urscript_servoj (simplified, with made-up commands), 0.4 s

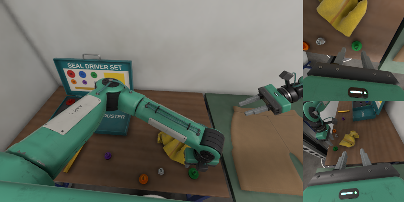R joints 75 77 -83 98 -39 73 -86, 516 -354 260, -8 82 -57, 100 9 0, 40. L joints 76 -6 -103 105 74 -83 115, 324 -158 92, 0 0 -100, 1 -100 0, 47. Torso joints 711. Base. Head 5 47. Camera 134 3 682, 68 6 -73, 9 -100 0
right: servoj([1.3162, 1.3403, -1.4462, 1.7105, -0.6816, 1.2762, -1.5082])
right: rq_move(161)
left: servoj([1.3312, -0.1096, -1.7958, 1.8379, 1.2863, -1.4473, 2.0014])
left: rq_move(145)
set_torso([0.711])
set_base([0.000, 0.000, 0.0000])
set_head([0.0896, 0.8222])

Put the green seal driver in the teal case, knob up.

left: servoj([1.2566, -0.1578, -1.8580, 1.7524, 1.2155, -1.4011, 1.9950])
set_base([0.000, 0.000, 0.0001])
set_head([0.0915, 0.8226])
